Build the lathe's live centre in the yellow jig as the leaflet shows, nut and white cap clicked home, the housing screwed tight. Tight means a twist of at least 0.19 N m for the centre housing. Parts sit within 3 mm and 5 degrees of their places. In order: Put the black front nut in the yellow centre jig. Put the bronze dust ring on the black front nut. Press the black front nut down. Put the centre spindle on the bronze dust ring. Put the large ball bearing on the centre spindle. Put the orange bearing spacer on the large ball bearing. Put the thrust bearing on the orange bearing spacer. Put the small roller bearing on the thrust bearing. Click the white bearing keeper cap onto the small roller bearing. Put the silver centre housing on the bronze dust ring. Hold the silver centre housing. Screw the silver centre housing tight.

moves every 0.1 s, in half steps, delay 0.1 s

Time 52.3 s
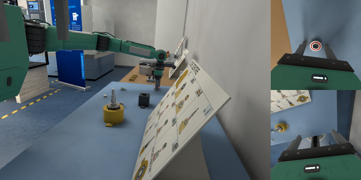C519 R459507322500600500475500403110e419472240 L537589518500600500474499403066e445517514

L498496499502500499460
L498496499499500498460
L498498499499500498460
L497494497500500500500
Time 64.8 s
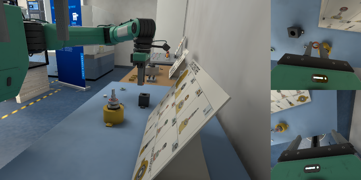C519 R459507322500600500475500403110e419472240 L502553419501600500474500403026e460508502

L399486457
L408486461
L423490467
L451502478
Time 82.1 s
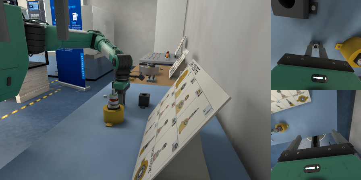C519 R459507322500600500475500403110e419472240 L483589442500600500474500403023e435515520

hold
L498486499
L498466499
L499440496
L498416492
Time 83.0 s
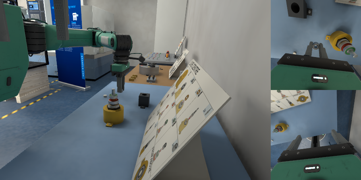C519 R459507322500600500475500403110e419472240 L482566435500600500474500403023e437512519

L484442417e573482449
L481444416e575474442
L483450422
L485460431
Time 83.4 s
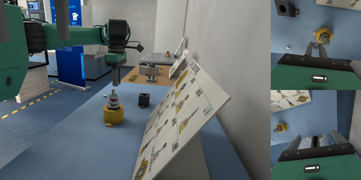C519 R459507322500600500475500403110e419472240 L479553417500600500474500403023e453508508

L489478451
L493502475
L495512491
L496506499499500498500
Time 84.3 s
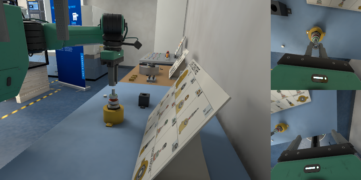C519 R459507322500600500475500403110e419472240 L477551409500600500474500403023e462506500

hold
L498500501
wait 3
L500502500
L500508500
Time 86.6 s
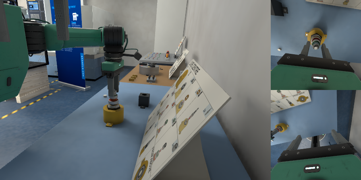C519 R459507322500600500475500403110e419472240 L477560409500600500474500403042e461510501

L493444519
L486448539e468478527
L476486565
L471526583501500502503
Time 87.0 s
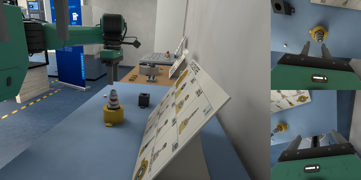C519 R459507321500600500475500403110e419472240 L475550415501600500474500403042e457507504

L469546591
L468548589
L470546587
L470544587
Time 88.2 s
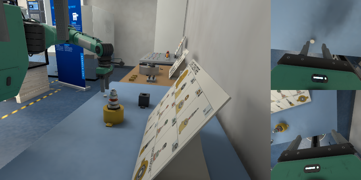C519 R459507322500600500475500403110e419472240 L458579471500600499474499403045e389508530

L493504512
hold
hold
hold
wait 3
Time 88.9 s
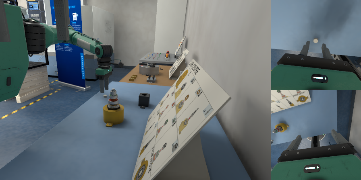C519 R459507322500600500475500403110e419472240 L457581473500600500474500403045e385508530

L499498498
hold
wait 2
L499514498
L501530498
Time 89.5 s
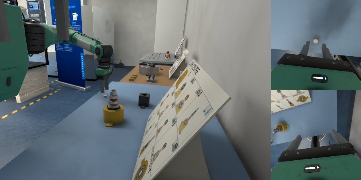C519 R459507322500600500475500403110e419472240 L457581473500600500474500403045e385508530

L502536499
L500532500
L498518499
L498504499
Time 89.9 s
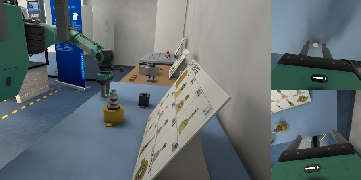C519 R459507322500600500475500403110e419472240 L458588473500600500474500403045e389507530

hold
hold
L498498499500500500460
L498498499500500500460
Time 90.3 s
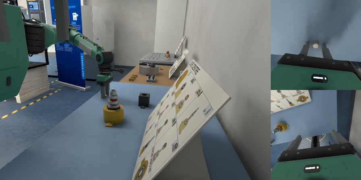C519 R459507322500600500475500403110e419472240 L458589473500600500474500403045e389507530

L498498499500500500464
hold
L498494499
L499476496
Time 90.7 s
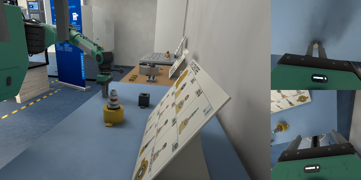C519 R459507322500600500475500403110e419472240 L458589473500600500474500403018e389507530

L503458487e502512499
L510452460
L518452431
L524452415
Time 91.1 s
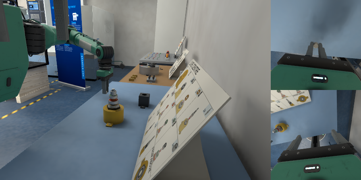C519 R459507322500600500475500403110e419473240 L460581467500600500475500403018e391509530

L526454412
L524452415
L523452415
L522454413
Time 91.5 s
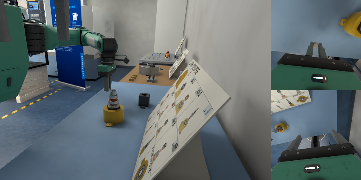C519 R459507322500600500475500403110e419472240 L466569446500600500474500403018e418511526

L524452413e615496458
L524452413499500498500e611488449
Re500498500 L524454415e605484443
L523454415
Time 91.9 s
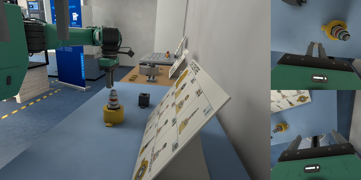C519 R459507322500600500475500403110e419472240 L471560430500600500474500403018e437510519

L523452417
L519458424
L516468438
L508488461
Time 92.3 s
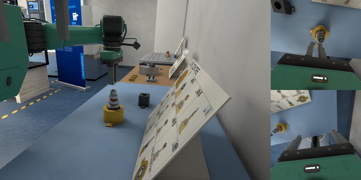C519 R459507321500600500475500403110e419472240 L476551413500600500474500403018e456507505

L503504481
L500508494
hold
hold
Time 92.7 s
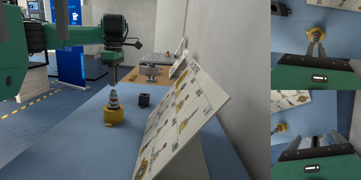C519 R459507322500600500475500403110e419472240 L477552409500600499474499403018e462506500

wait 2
L498502501
L498508501
L498514499
L498516499
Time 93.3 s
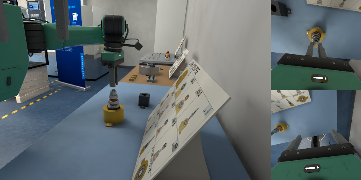C519 R459507322500600500475500403110e419472240 L477553409500600499474499403018e461507500

L498516501
L498516501
L498520501
L498522501
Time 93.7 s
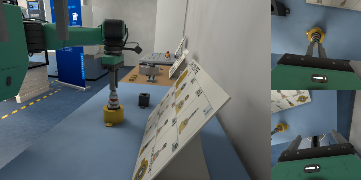C519 R459507321500600500475500403110e419472240 L477556409500600499474499403019e461508501

L498514501
L500514500e501500498
hold
hold
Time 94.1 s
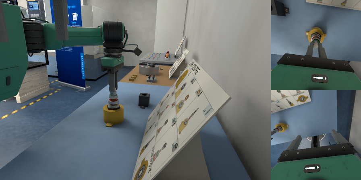C519 R459507321500600500475500403110e419472240 L477557409500600499474499403019e461508501

L498502501
L498492499
L498488499
hold
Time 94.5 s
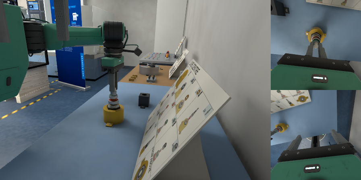C519 R459507321500600500475500403110e419472240 L477557409500600499474499403018e461508501

hold
hold
hold
hold
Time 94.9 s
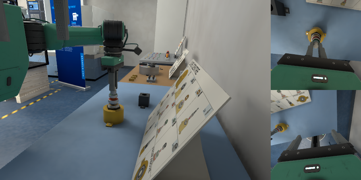C519 R459507322500600500475500403110e419472240 L477556409500600499474499403018e461508501

L498500499
L498504499502500499522
hold
L498498499500500500500
hold
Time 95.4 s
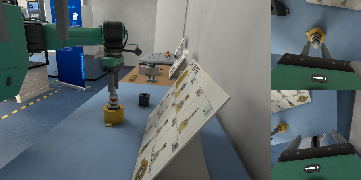C519 R459507322500600500475500403110e419472240 L477557409500600500474500403040e462508500

L498496501
L504480505
L515462510
L545464527500500500503
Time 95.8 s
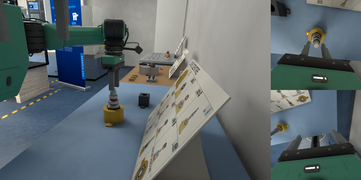C519 R459507322500600500475500403110e419472240 L478554409500600500474500403040e461508501

L574476544500500500505
L587482555
L589482554
L589480554e495490504
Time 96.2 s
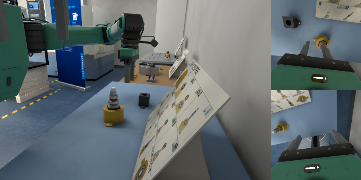C519 R459507322500600500475500403110e419472240 L495549419499600499474499403045e458507504

L589480554502500499504
L589480554
L591482552
L591482552
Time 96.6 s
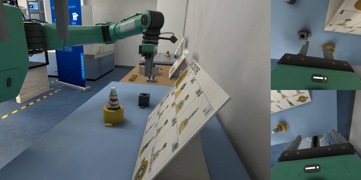C519 R459507322500600500475500403110e419472240 L515545431499600500474499403049e457505504

L589480553501500498505
L589480554
L591480552
L591480552e533482462
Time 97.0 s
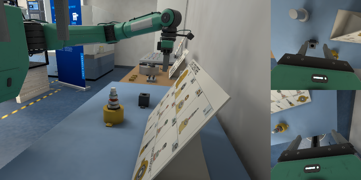C519 R459507322500600500475500403110e419472240 L535541443499600500474499403054e461505500

L588480551501500498504
L579484547
L564492538
L539504522
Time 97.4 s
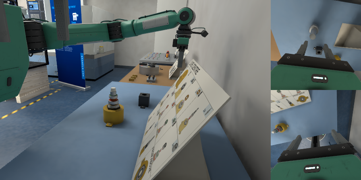C519 R459507322500600500475500403110e419472240 L554538455499600499474499403058e468502492

L517514508
L502510499
L498502499
L498498499500500500500
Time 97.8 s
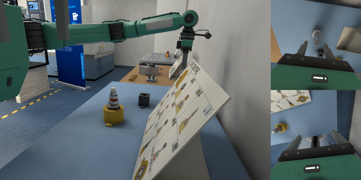C519 R459507322500600500475500403110e419472240 L558541457500600500474500403058e471502489

hold
L497498497
hold
hold
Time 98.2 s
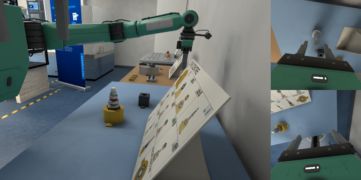C519 R459507322500600500475500403110e419472240 L558541457500600500474500403058e471502489

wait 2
L497516497
L496536495
L496552495
L497556497
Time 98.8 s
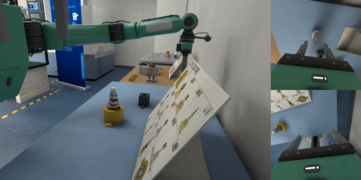C519 R459507322500600500475500403110e419472240 L558545456500600500474500403058e471504489

L498552499
L498542499
L497522497
L497504497
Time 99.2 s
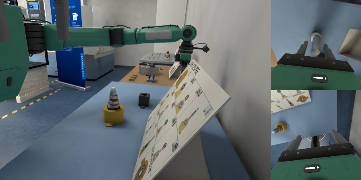C519 R459507322500600500475500403110e419472240 L558557456500600500474500403058e470509490

hold
hold
hold
hold
L498498499500500500460
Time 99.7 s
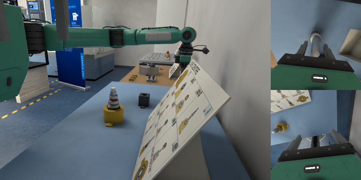C519 R459507322500600500475500403110e419472240 L558558456500600500474500403058e470510490

L498498499500500500460
L498496499500500500460
L496496499500500500472
hold
hold
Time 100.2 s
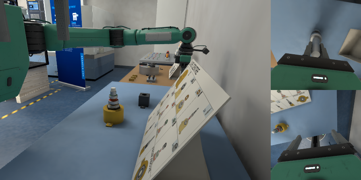C519 R459507322500600500475500403110e419472240 L558558456500600500474499403028e470510490

L497488497e504492493
L497476497e502484493
L490456494
L478434487
L460430476
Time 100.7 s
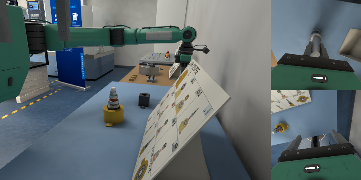C519 R460507322500600500475500403110e419472240 L557556456499600500474499403028e470508490

L443434466
L436446462
L433456460
L433462460500500500500
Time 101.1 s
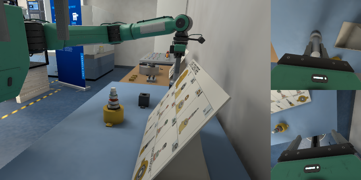C519 R459507322500600500475500403110e419472240 L547545450500600500474500403028e466505495

L433460460
L431458459
L431458459e487486512
L433458458
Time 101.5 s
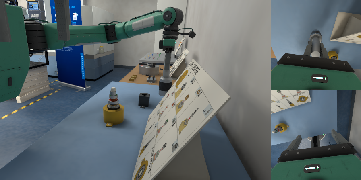C519 R460507322500600500475500403110e419472240 L533539442500600500474500403028e462504500

L433460460
L433460460
L433460458
L433458458
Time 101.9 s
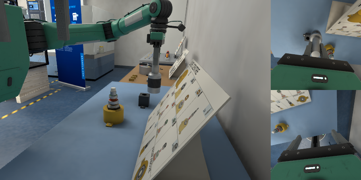C519 R459507322500600500475500403110e419472240 L519533433500600500474500403028e459502502

L433460458
L433460458
L433460458
L431458459e508478490
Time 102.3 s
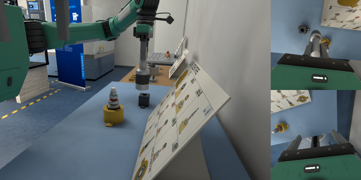C519 R459507322500600500475500403110e419472240 L504527425500600500474500403028e459500502

L431458459e508476490
L433460460e512480484
L433460458e516480481
L437464459e516478481
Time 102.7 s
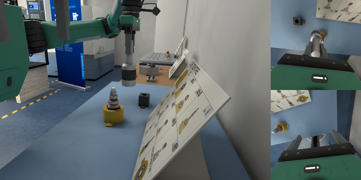C519 R459507322500600500475500403110e419472240 L490521417500600500474500403028e460496500

L442468462e516480481
L455480471e513488486
L472496483e508496492
L490508492500500500500e504504499
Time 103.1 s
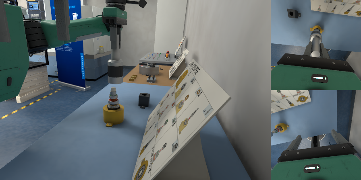C519 R459507322500600500475500403110e419472240 L478517410500600500474500403028e463492496

L497512497e501506504
L498514499
L496520499
L495520497
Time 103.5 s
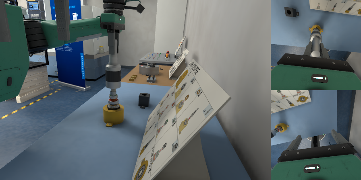C519 R459507322500600500475500403110e419472240 L477522409500600500474500403028e463494497

L495514497
L498504499
hold
hold
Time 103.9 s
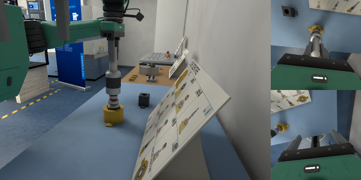C519 R459507322500600500475500403110e419472240 L477528409500600500474500403028e462497498

L495486497
hold
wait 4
L493488498
hold
